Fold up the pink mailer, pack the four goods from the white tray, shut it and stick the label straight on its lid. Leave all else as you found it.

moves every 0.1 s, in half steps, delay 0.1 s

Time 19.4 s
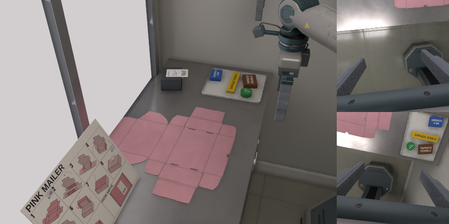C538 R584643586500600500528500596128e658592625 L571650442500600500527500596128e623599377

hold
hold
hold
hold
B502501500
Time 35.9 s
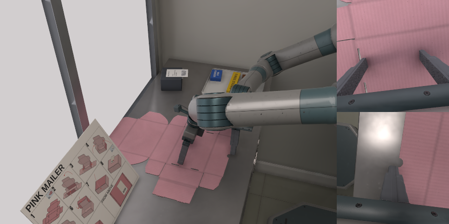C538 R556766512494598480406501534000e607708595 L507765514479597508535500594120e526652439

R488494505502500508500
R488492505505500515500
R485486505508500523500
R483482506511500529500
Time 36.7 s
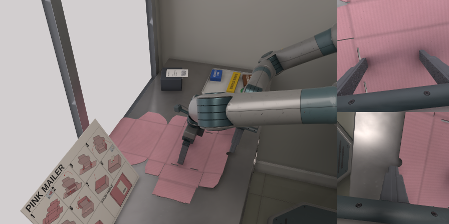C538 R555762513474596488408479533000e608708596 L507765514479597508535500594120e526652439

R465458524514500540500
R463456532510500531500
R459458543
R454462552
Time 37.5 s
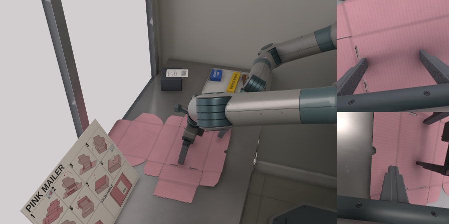C538 R542752526455589495414459531000e609703604 L507765514479598507534500594120e526652439

R431518548491500479500
R436532539491500479500 L510524494
R447546527491500479500
R460552516491500479500
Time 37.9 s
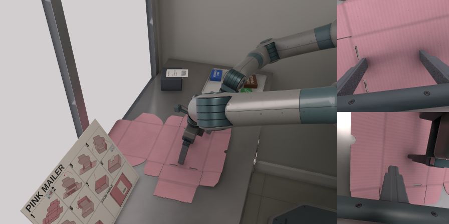C538 R531755534466594491410471532000e607697606 L507765514479598508534500594120e526652439

R476546509492500482500
R486532504495500485500
R495520501
R500512500
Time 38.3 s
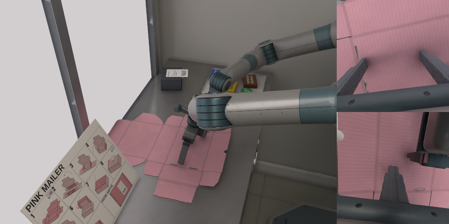C538 R526762535476596487408482533000e604697603 L507765514479597508534500594120e526652439

R502510501
R502508501
R500506500
R503498499
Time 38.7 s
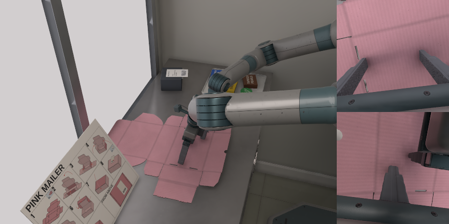C538 R526764535477596487407482533000e604698602 L507765514479597508534500594120e526652439

R515468495
R532436493e499472522
R556420495498500496500
R579426500498500492500
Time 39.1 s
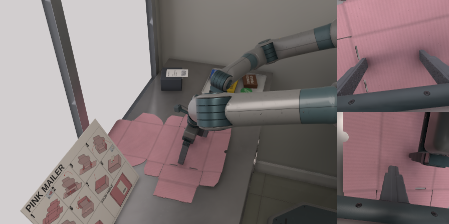C538 R529758535477596487407482533000e604697604 L507765514479597508534500594120e526652439

R603454514495500488500
R617480529496500486500
R621510550496500486500
R616530563495500488500
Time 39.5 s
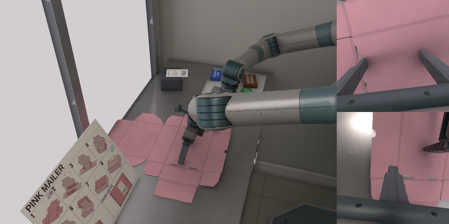C538 R548751538483597484407489534000e612694614 L507765514479597508534500594120e526652439

R599544572495500488500
R579548567
R549536547
R525520524
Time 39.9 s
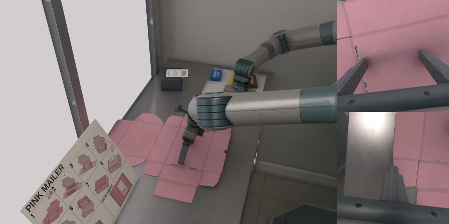C538 R562758549487598482406494534000e627695624 L507765514479597508534500594120e526652438

hold
R502502501501500498500
hold
hold
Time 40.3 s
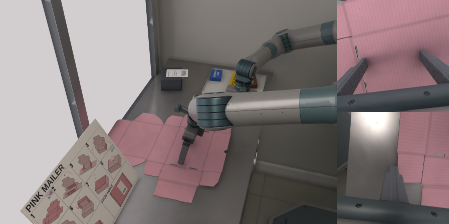C538 R563759550488598482406494534000e628695625 L507765514479597508534500594120e526652439

R497492450499496497500
R494486399499492495500
R491482356498490492500
R487488347498490492500
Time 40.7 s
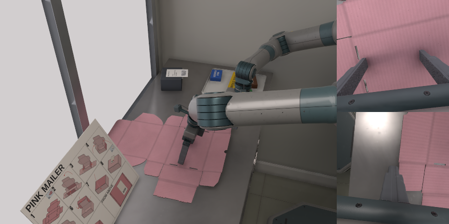C538 R562758538491598481405497531000e620698618 L507765514479597508534500594120e526652439

R476514354499492495500
R467540374
R471542414
R482526455
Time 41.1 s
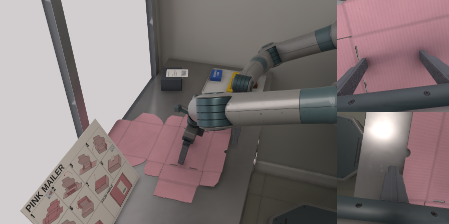C538 R558762517494598481404500528000e607703601 L507765514479597508534500594120e526652439

hold
hold
R501500498498500499500
hold
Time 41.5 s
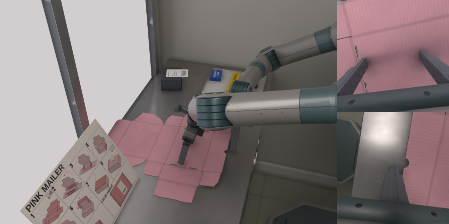C538 R557763515494598481404499528000e606704599 L507765514479597508534500594120e526652439

hold
hold
R499506502
R499512502
R499518502
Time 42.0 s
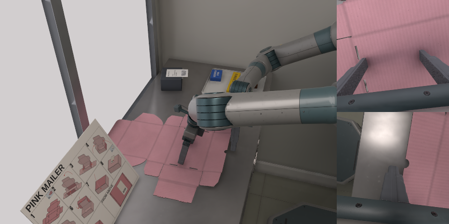C538 R557763515494598480404500528000e607704599 L507765514479597508534500594120e526652439

R497518501
R492512502
R484504504
R478502506
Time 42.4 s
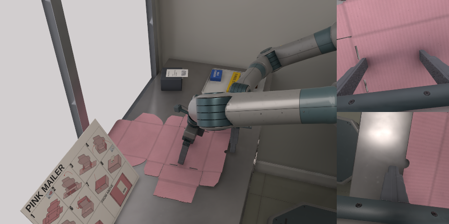C538 R556766515495598480404501528000e607705599 L507765514479597508534500594120e526652439

R478500506
R484498504
hold
R496496500
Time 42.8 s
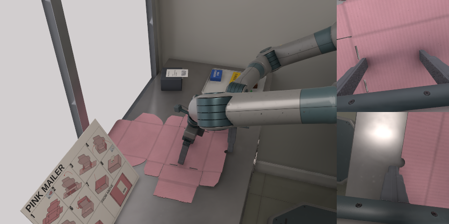C538 R554766516495598480404501528000e606704598 L507765514479597508534500594120e526652439

R498496499
hold
hold
hold
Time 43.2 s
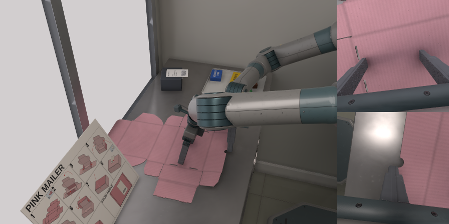C538 R553765516495598480404501528000e606704598 L507765514479597508534500594120e526652439

R498502499
R498504499
R496504500
R493500500
R493498500
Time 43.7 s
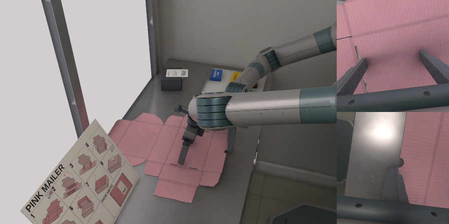C538 R553766516495598480404501528000e606704598 L507765514479597508534500594120e526652439

hold
R493496500
hold
hold
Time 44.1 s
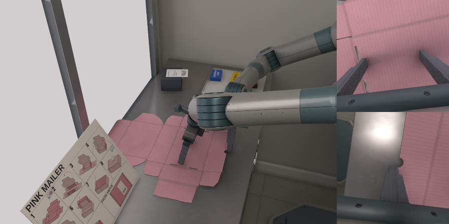C538 R553766516495598480404501528000e606704598 L507765514479597508534500594120e526652439

hold
hold
R493496500502500508500
R490494501504500514500
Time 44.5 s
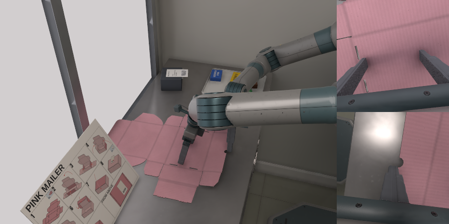C538 R553765516495598480404501528000e606704598 L507765514479597508534500594120e526652439

R489488503506500522500
R487484502508500530500
R484480504509500536500
R481478505510500538500
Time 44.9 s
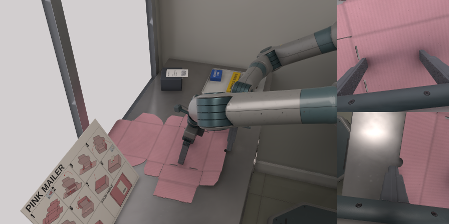C538 R552764517481597484405486528000e607704600 L507765514479597508534500594120e526652439

R476470509511500541500
R473464514512500544500
R468460523510500538500
R465460533508500530500e504482525
